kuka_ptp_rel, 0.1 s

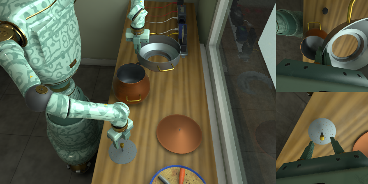R joints 86 34 -110 68 -109 76 -147, 553 -269 94, 1 0 -100, 34 94 0, 55. L joints 99 36 -96 104 125 -104 26, 455 151 264, 0 1 -100, 96 27 0, 3. Torso joints 395. Base. Camera 840 -753 1068, -26 61 -75, 92 39 0

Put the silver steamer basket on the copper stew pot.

L: PTP_REL {A1 0.61, A2 -1.07, A3 -0.45, A4 3.21, A5 -0.18, A6 0.78, A7 3.60}
L: GRIP(0.0)
